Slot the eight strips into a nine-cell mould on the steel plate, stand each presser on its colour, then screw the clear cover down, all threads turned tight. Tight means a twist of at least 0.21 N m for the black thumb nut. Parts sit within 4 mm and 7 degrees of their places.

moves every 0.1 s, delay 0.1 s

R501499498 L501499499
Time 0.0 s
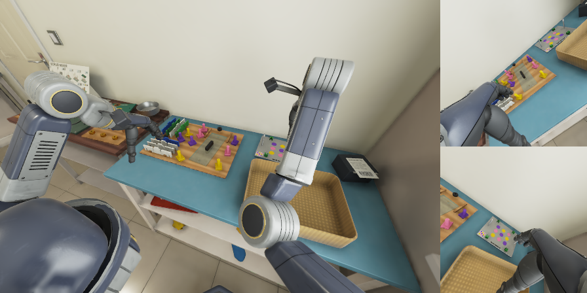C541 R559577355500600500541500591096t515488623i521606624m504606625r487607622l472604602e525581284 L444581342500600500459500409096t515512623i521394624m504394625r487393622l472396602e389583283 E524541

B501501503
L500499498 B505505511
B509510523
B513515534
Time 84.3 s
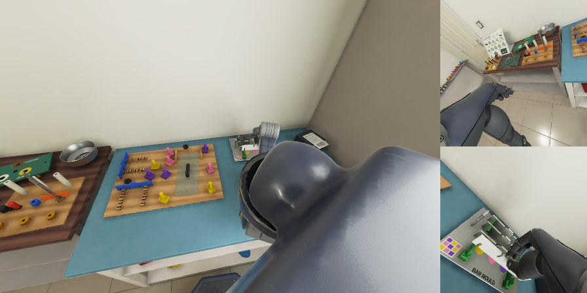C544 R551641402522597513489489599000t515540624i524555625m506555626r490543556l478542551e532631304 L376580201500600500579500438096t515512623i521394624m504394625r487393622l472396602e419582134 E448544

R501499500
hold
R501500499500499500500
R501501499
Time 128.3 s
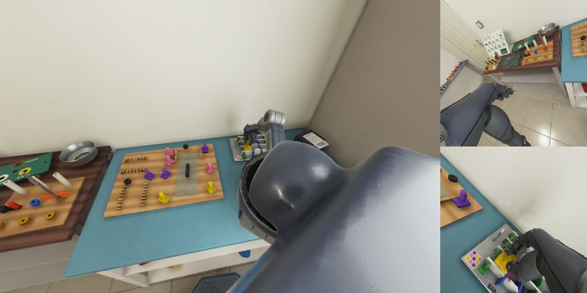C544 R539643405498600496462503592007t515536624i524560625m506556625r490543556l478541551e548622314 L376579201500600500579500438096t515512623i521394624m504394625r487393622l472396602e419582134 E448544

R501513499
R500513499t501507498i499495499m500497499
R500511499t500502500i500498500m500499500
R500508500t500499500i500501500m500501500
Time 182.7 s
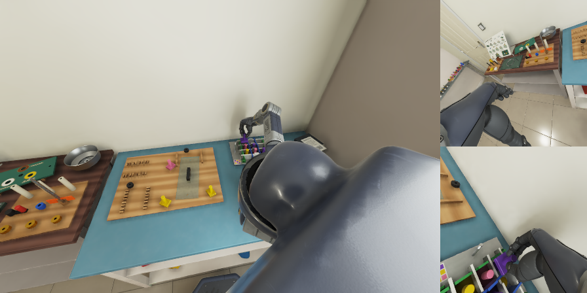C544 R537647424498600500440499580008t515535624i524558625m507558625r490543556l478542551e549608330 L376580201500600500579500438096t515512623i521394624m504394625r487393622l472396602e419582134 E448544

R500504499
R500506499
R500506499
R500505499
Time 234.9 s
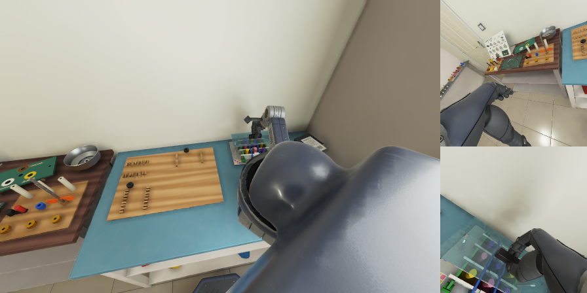C544 R549641417501600500488500599010t515535624i523560625m507560625r490543556l478542551e556615318 L376579201500600500579500438096t515512623i521394624m504394625r487393622l472396602e419582134 E448544

hold
R500498499
Rm498486493
hold
R501500499500500501500
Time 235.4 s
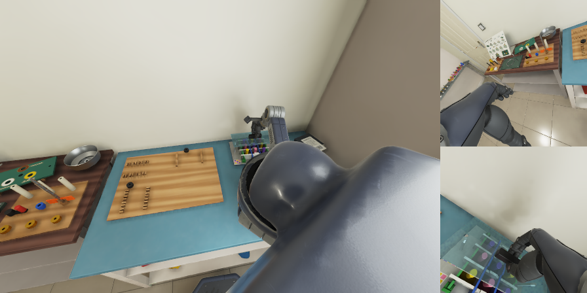C544 R549640416501600500488500599010t515535624i523560625m507560625r490543556l478542551e556615318 L376579201500600500579500438096t515512623i521394624m504394625r487393622l472396602e419582134 E448544

R502504498501501502500
R502506497502502502500
R501504498
R501503499
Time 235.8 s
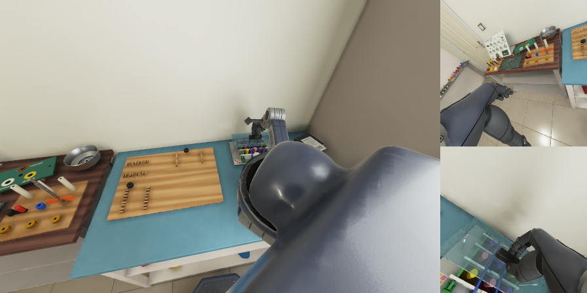C544 R550642416499600501490499599010t515535624i523560625m506560625r490543556l478542551e556616316 L376579201500600500579500438096t515512623i521394624m504394625r487393622l472396602e419582134 E448544

R500503499
R500503499
R500505499
R500507499
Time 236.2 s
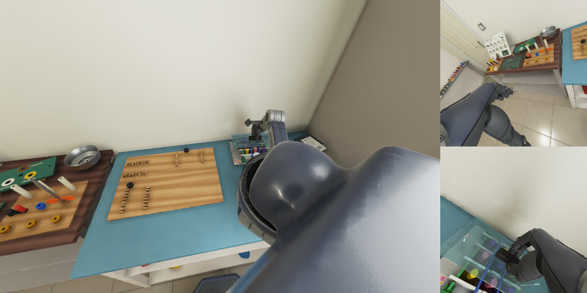C544 R550644416499600502490498599010t515535624i523560625m505560625r490543556l478542551e555617316 L376580201500600500579500438096t515512623i521394624m504394625r487393622l472396602e419582134 E448544

R500509498
R501510498
hold
R501497499
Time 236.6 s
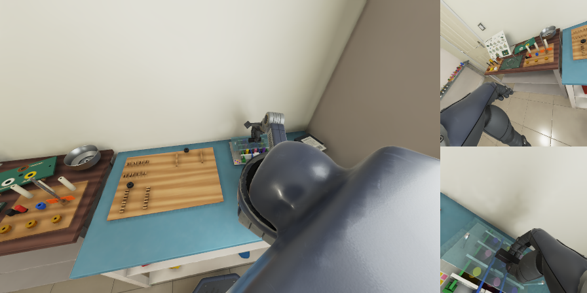C544 R550647416499600501490498599010t514534624i523560625m505560625r490543556l478542551e555618315 L376580201501600500579500438096t515512623i521394624m504394625r487393622l472396602e419582134 E448544

hold
hold
hold
R500499500499500500500
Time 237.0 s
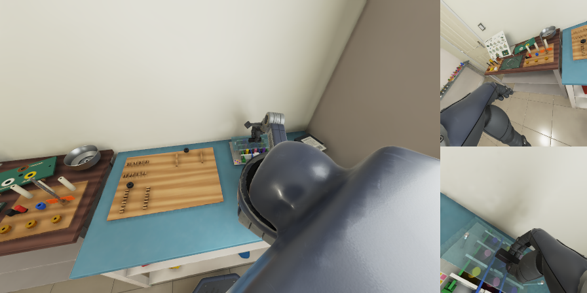C544 R550647416499600502490498599010t514534624i523560625m505560625r490543556l478542551e555618315 L376579201500600500579500438096t515512623i521394624m504394625r487393622l472396602e419582134 E448544

hold
R500500500
hold
R500500499
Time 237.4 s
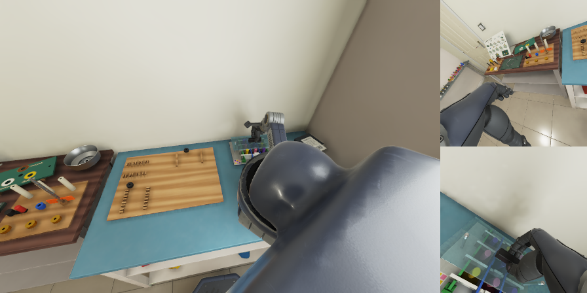C544 R550647416499600501490499599010t514534624i523560625m505560625r490543556l478542551e555617316 L376579201500600500579500438096t515512623i521394624m504394625r487393622l472396602e419582134 E448544

R500501499
R501502499
R501502499
R501501499
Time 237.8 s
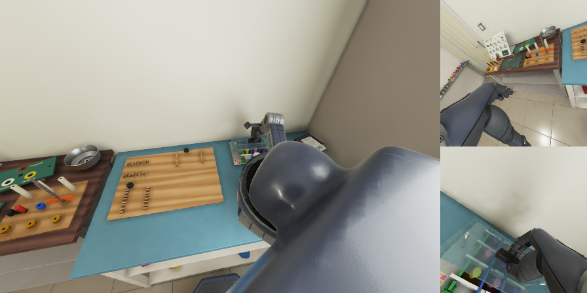C544 R549648416499600501490499599010t514534624i523559625m505560625r490543556l478542551e555617316 L376579201500600500579500438096t515512623i521394624m504394625r487393622l472396602e419582134 E448544

R500501499
R500500499500500500500
hold
hold
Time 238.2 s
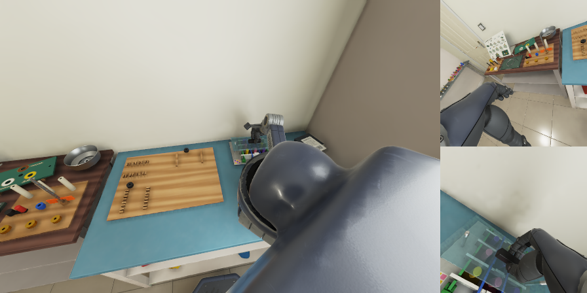C544 R550649416499600501490499599010t514534624i523559625m505560625r490543556l478542551e554618315 L376579201500600500579500438096t515512623i521394624m504394625r487393622l472396602e419582134 E448544

R500495499
R500493499e505496501
R500491499e505496501
R501491499
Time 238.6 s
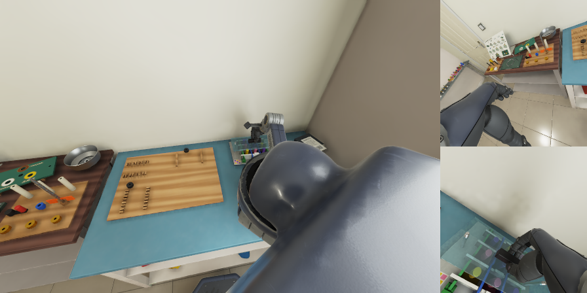C544 R550648416499600500490500599010t514534624i523559625m505560625r490543556l478542551e555617316 L376580201500600500579500438096t515512623i521394624m504394625r487393622l472396602e419582134 E448544

hold
hold
hold
R500500499500499501500
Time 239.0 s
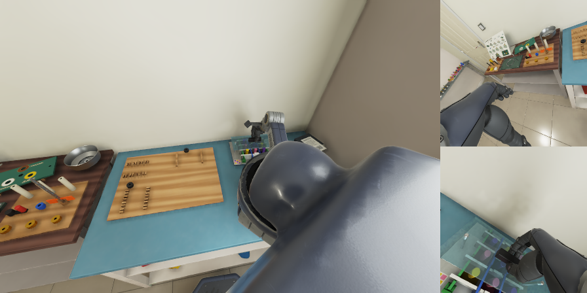C544 R550647416499600500490499599010t514534624i523559625m505560625r490543556l478542551e556617316 L376580201500600500579500438096t515512623i521394624m504394625r487393622l472396602e419582134 E448544

R500501498
R501500498500500501500
R501500499
R501501499
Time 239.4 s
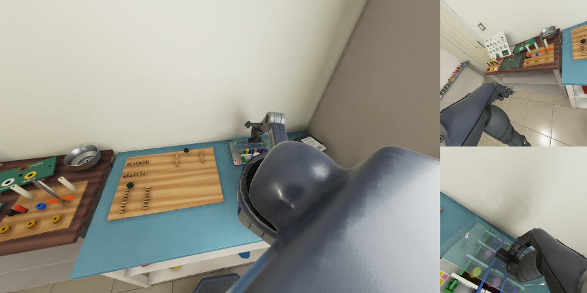C544 R550647416497600500489500599010t514534624i523560625m505560625r490543556l478542551e556617316 L376580201500600500579500438096t515512623i521394624m504394625r487393622l472396602e419582134 E448544

R500501499
R500501499
R500501499
R500502499
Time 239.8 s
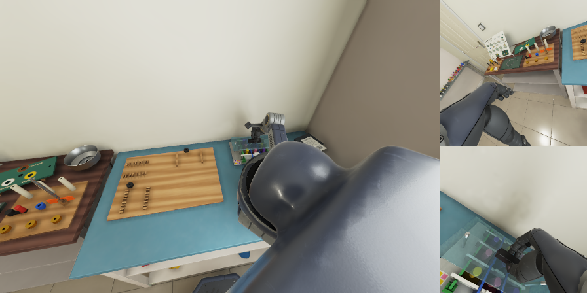C544 R550649416497600500489500599010t514534624i523560625m505560625r490543556l478542551e556617316 L376580201500600500579500438096t515512623i521394624m504394625r487393622l472396602e419582134 E448544

hold
R501500499
hold
hold
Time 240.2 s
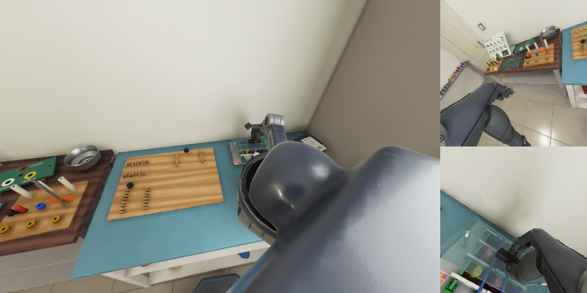C544 R550650416497600500489500599010t514534624i523560625m505560625r490543556l478542551e555617315 L376580201500600500579500438096t515512623i521394624m504394625r487393622l472396602e419582134 E448544

hold
R500499499t501514496i500493498m500493497
R500500499t501500500i500499500m500499500
Rt500499500i500502500m500501500
Rt500498500i499503500m500503500
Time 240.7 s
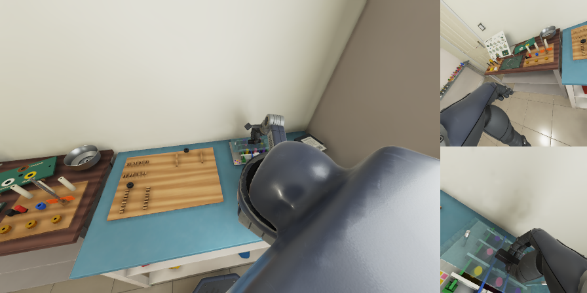C544 R550650416497600500489499599013t515532625i523560626m506560625r490543556l478542551e555617315 L376580201500600500579500438096t515512623i521394624m504394625r487393622l472396602e419582134 E448544

Rt500497500i499504500m500504500
R500498499t500495500i500505500m500505500r500499502l500499501
R500492499i501503500m500503500r500500504l501498505
R501486499r500499503l500499503
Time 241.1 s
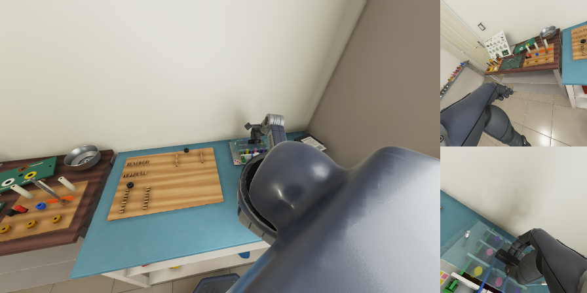C544 R549649416497600500489500599022t514528625i523565626m506565625r490542557l478541552e555617315 L376580201500600500579500438096t515512623i521394624m504394625r487393622l472396602e419582134 E448544

R501483499r500498506l501499505
R500484499t501500500m501500500l501499504
R500490499r500499505
R501496499r500500502l500500502
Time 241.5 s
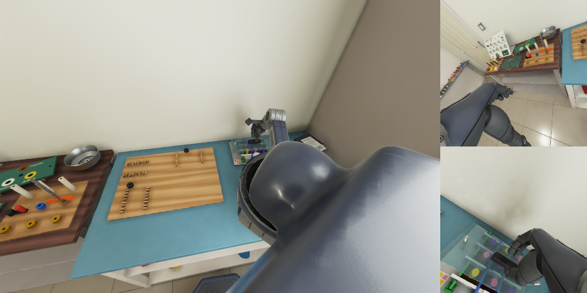C544 R550643416497600500489499599024t515527625i523566626m506566625r490540563l479540557e556616317 L376580201500600500579500438096t515512623i521394624m504394625r487393622l472396602e419582134 E448544

Rr500500502
Rl500500501
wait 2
Rt500499500i500502500
Rt499491501i499512502m499492494
Rt500477502i497526502m498479476
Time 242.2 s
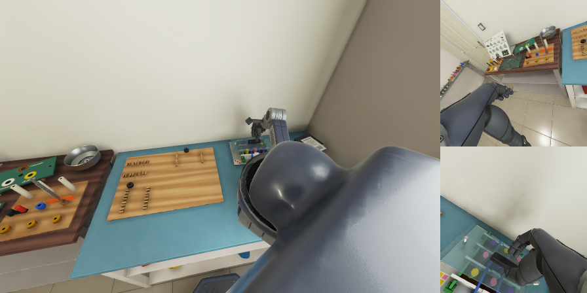C544 R550643416497600500489500599024t515527625i524566626m507566625r490540566l478539559e556616317 L376580201500600500579500438096t515512623i521394624m504394625r487393622l472396602e419582134 E448544

Rt500467499i493533498m499478460
Rt500471497i493526496m500489464
Ri496514496m501498479
Ri498505498m501501489
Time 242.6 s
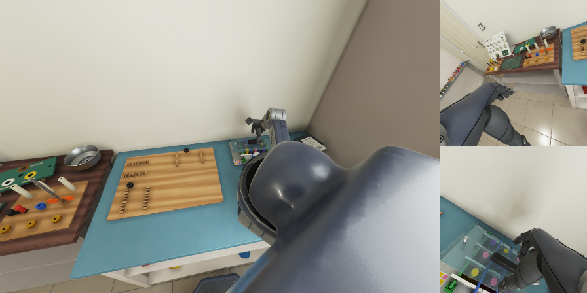C544 R550643416497600500489500599055t515500626i519597626m505543592r490540566l478539559e556616317 L376580201500600500579500438096t515512623i521394624m504394625r487393622l472396602e419582134 E448544

Rm501500494
hold
hold
R493499497500499500500m500500499
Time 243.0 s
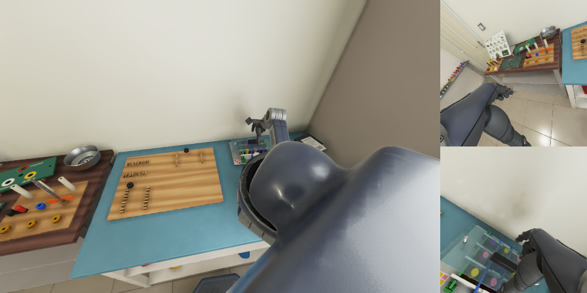C544 R550643416497600500489500599071t515488623i515605623m506543575r490540566l478539559e556616317 L376580201500600500579500438096t515512623i521394624m504394625r487393622l472396602e419582134 E448544

R485499494500498500500
R475499489500496500500
R465499486500495500500t501508501i500490502
R458500483500494500500t501516501i500481502
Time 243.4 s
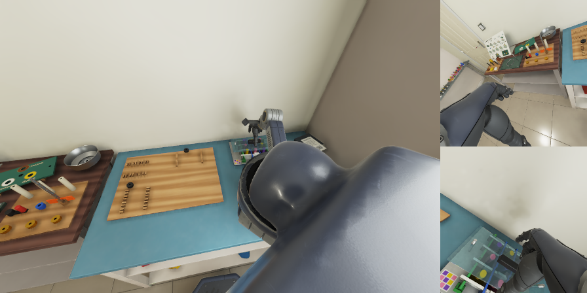C544 R543642414497600500486500599071t515488623i515606623m506543574r490540566l478539560e555618316 L376580201500600500579500438096t515512623i521394624m504394625r487393622l472396602e419582134 E448544

R455500481500493500500t500515501e491510492
R453499481500493500500t500512500i500488500e491508494
R453499481500494500500t500513500i500488500e489507496
R452500481500493500500t500514500i500488500e488506497
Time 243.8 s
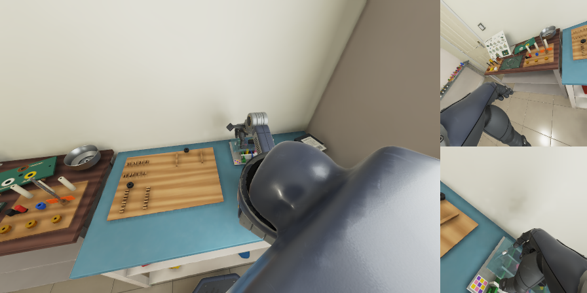C544 R523642406498600500476499597045t515505624i515586625m506543574r490540566l478539560e550622312 L376580201500600500579500438096t515512623i521394624m504394625r487393622l472396602e419582134 E448544

R452500481500493500500t500504500i500497500e488505499
R452499481500493500500t501512499i501489499m500500498r500500498l501500498e488504501
R453500481500493500500t500502500i500498500m499500500r500501500l501500500e488503502
R453500481500493500500t500502500m500500501r500500501e488502504
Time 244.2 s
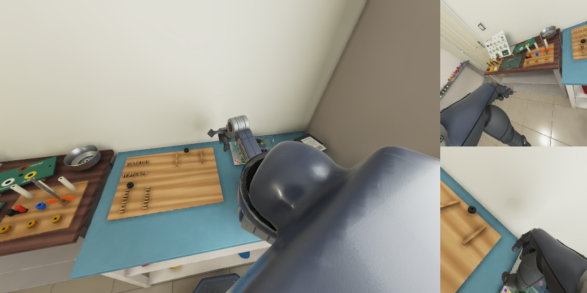C544 R502642398498600500466499594027t515517624i516575625m506543574r490540566l479539559e545625311 L376580201500600500579500438096t515512623i521394624m504394625r487393622l472396602e419582134 E448544

R453499481500493500500r500500501l500500501e488501506
R453499481500493500500e487499507
R453499481500493500500e486498509
R453500481500493500500e485497511
